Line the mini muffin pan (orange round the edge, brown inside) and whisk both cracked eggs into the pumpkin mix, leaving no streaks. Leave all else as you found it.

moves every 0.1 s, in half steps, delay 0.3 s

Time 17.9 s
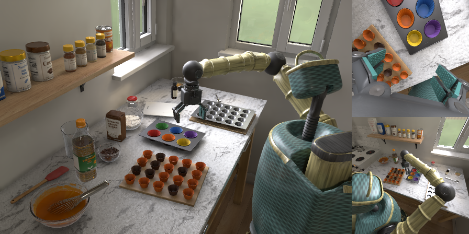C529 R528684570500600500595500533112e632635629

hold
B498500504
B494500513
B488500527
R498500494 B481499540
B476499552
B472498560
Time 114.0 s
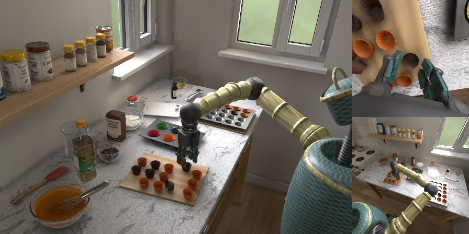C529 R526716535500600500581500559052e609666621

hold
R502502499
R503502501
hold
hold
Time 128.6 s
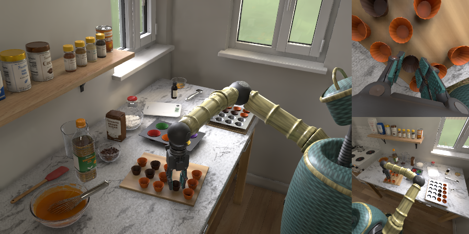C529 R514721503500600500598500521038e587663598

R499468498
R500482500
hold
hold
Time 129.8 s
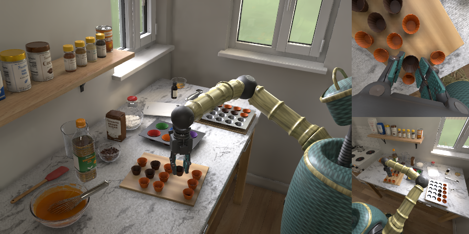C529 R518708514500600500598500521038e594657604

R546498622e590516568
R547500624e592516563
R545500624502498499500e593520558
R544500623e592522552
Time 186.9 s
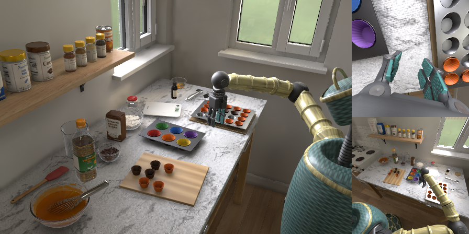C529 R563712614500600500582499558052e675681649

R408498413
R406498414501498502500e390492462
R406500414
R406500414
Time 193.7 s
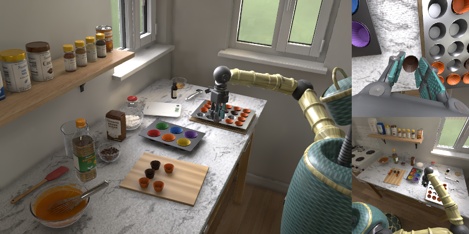C529 R571709627499600499577501564036e683678649

R569512568
R545522544
R520520522502500499500
R505512507
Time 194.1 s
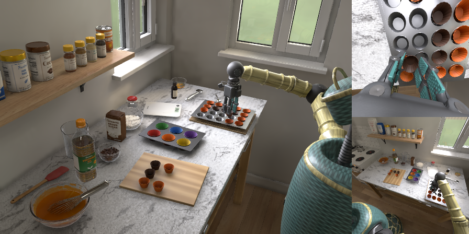C529 R588709644500600499576501565036e704683648

R499504498
R498502496
hold
hold
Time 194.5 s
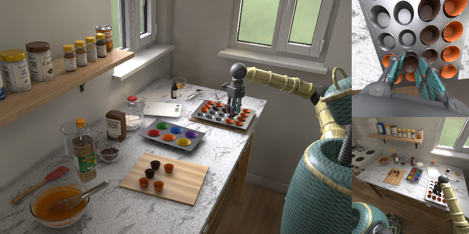C529 R594713651500600500576500565036e711685647

hold
hold
hold
R498498496
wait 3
R500514500
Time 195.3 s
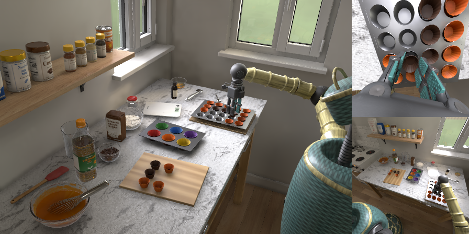C529 R594713651500600500576500565036e711685647

R499528498
R499526498
R500514500500500500516
hold
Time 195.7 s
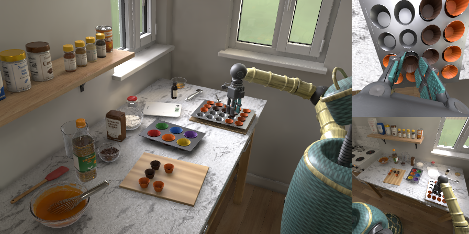C529 R594714650500600500576500565036e711685647

R499500498
R499500498
R498496496
R493478490
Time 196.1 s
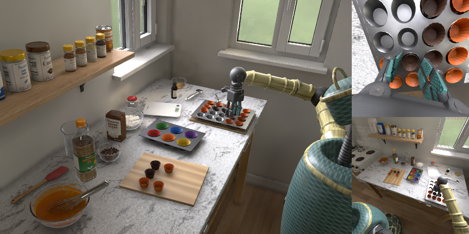C529 R594718650500600500576500565052e712687647

R483460477
R459466446e453486507
R435486415500498500500
R422500401
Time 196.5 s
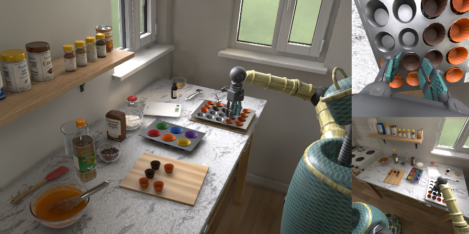C529 R594717650500600500576500565052e711686647

R423498398
R423496396e412478503
R423498396500498500500e404482500
R421500397e400480495
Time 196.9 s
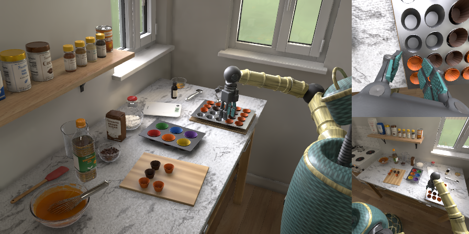C529 R582712634500600500576500565052e698682649

R423500396e400480491
R423500398e399484487
R423500398498498501500
R421500399
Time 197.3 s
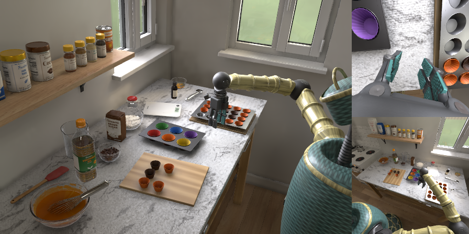C529 R565712611501600501575499566052e677677648

R423500396
R423498396e393484463
R423498398499498503500e393490459
R423500398e395488454
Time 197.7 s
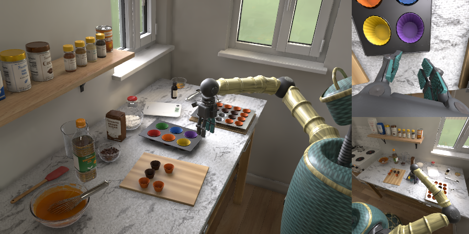C529 R548712589501600500575499567052e653672644

R423500398e396486447
R421500399e398486440
R421500399500498500500e400488434
R424500400e402490429
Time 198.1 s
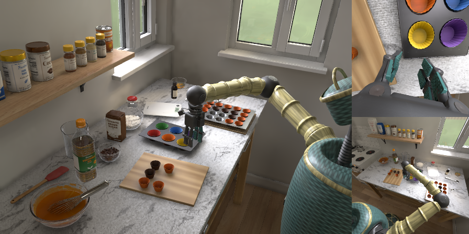C529 R532712566501600500574499567052e630668634

R428502405e414494432
R443512424
R461520449499498503500
R479518476
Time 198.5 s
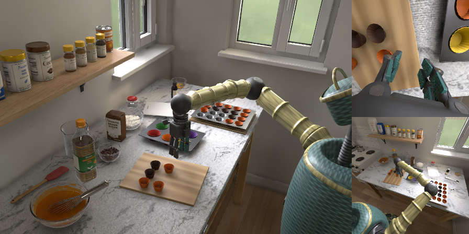C529 R515712544501600500573499568052e607666619

R493512494
hold
R501502502
hold
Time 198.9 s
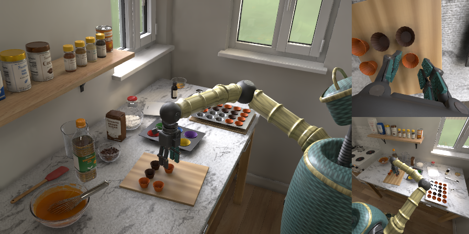C529 R506715532501600500573499568052e596666610

hold
hold
hold
hold
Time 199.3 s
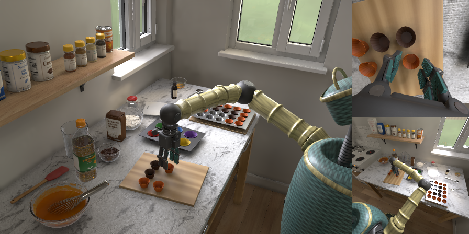C529 R506716531500600500573500569052e596667610

hold
R503500501
hold
R500500500
hold
R499502498
R504514498500502500500
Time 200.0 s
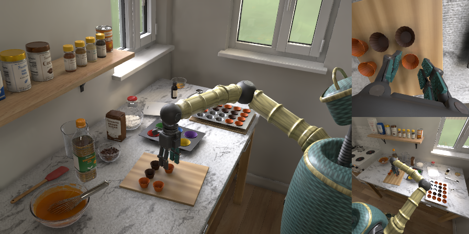C529 R506716532500600500573500569052e597667611

R506526499
R504524500
R502514499
R499506498
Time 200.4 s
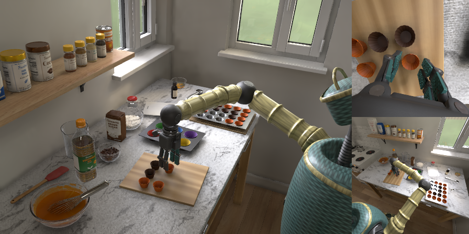C529 R506718532500600500573500568052e597667611

hold
hold
R502500499500500500485
hold
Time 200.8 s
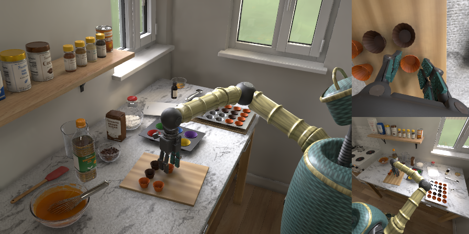C529 R507721532500600500573500568052e597669611

hold
hold
hold
hold
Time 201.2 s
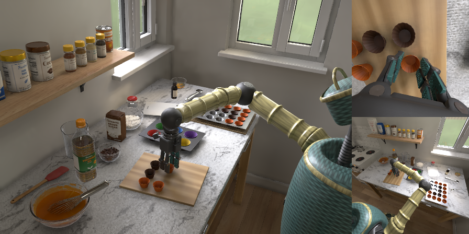C529 R507721532500600500573500568042e597669611

hold
R500474500
R504448505
R520440531
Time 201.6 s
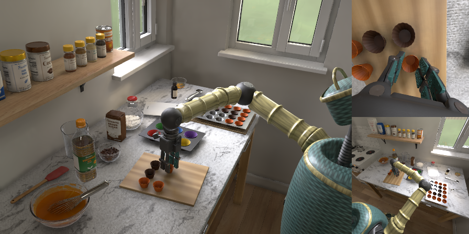C529 R507721532500600500573500568038e597669611

R540448563
R558470595e577500563
R566488609e589512570
R570500611e596518570
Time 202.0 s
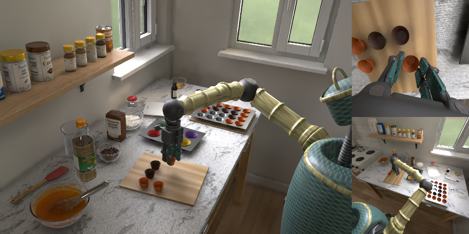C529 R508713534500600500573500568038e600664612

R570500611
R570500611
R571500613
R570500611e600520546
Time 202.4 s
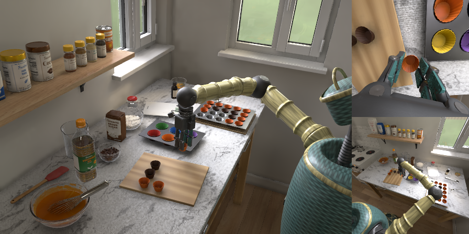C529 R524709559500600500573501568038e619666627

R570500611e600522540
R570502611e599518533
R570500611502500499500e600520529
R570498611e597520523
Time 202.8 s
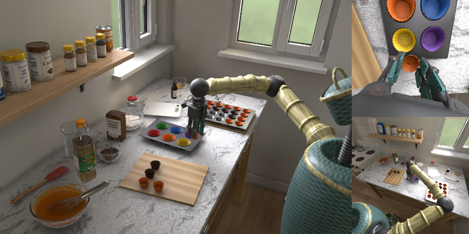C529 R539709584500600499573501568038e641669639

R570500611e593522519
R570500611
R569500610
R567498610
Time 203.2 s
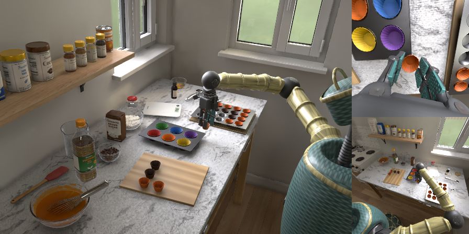C529 R554709609499600500573501568038e664674646

R565500605e573520503
R551512583
R535522555
R515520524
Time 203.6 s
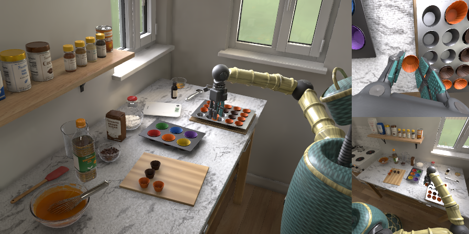C529 R569709634500600500573501568038e683678649

R502510506
R499504498
R499502498
hold
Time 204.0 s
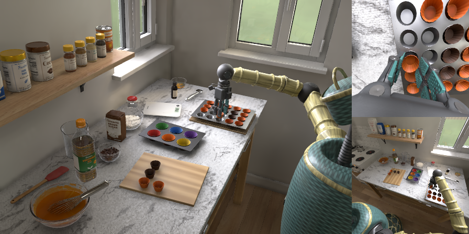C529 R576713644500600500573500568038e693682649

hold
hold
R499500498
R498500496
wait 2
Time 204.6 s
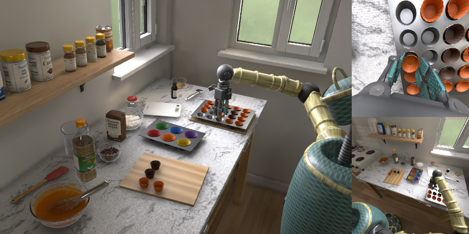C529 R576713644500600500573500568038e693682649

hold
R499516498
R499528498
R500526500
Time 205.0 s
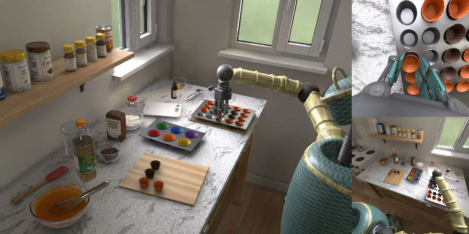C529 R575713644500600500573500568038e693682649

R500514500500500500514
hold
hold
hold
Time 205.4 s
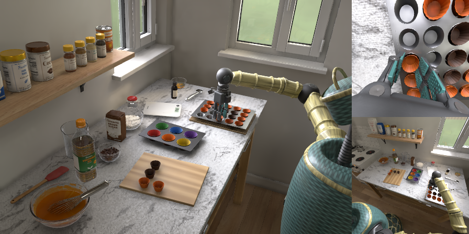C529 R575718644500600500573500568038e693683649

R499496498
R495476489
R487460475
R468466440e459486500
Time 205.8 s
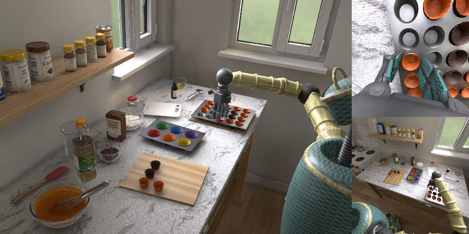C529 R575718644500600500573500568052e693683649

R447486407e439486500
R436500392e425484498
R436500388e421480495
R437498385e414482492
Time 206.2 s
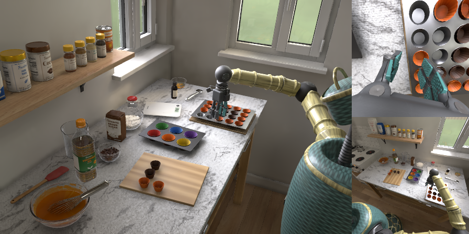C529 R571712635500600500573500568052e689681649

R437498385e412480488
R436500388e408482483
R436500388e406482479
R436500388e402484475
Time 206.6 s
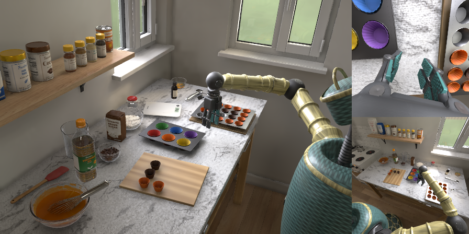C529 R557712610500600501573499568052e672677648

R436500388e402484470
R436500388e402482464
R437500390e401482458
R437500390e401484453
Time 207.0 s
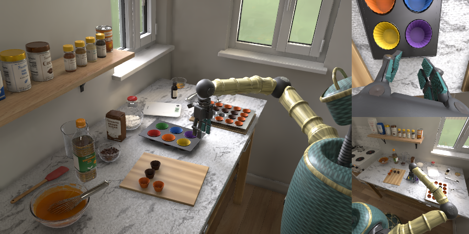C529 R545712589500600501573499568052e651672643

R436500388e401484447
R436500388e400486441
R438500387e405486436
R437500390e407488431
